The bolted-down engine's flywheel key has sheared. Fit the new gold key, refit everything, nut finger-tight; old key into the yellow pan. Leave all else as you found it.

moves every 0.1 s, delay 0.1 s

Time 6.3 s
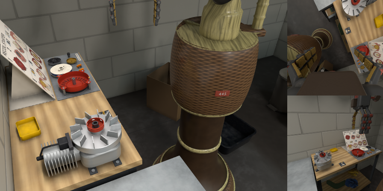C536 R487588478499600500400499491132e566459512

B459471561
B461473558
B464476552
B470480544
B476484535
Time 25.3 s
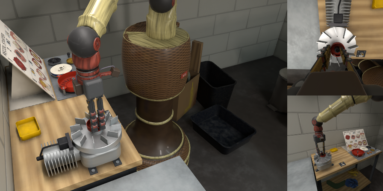C536 R457644411500600500442500581035e488537504

R503498506500444499500
R502498506500443499500
R501498507500443499500
R500498507500443499500
R499498507500444499500
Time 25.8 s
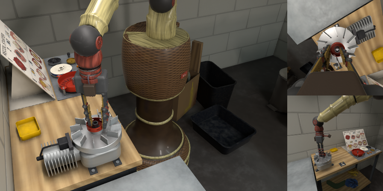C536 R458644413500600499401500489035e489535506

R498498507500444500500
R497498506500443500500
R497498506500443500500
R496498505500444500500
R495498504500444500500
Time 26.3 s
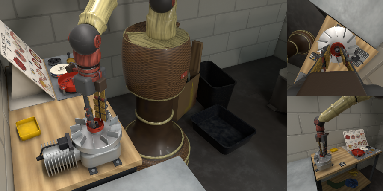C536 R457644414500600499460500408035e489534507

R495498503500443500500
R495498502500443500500
R495498501499443500500
R496498500499444500500
R496498499499447500500
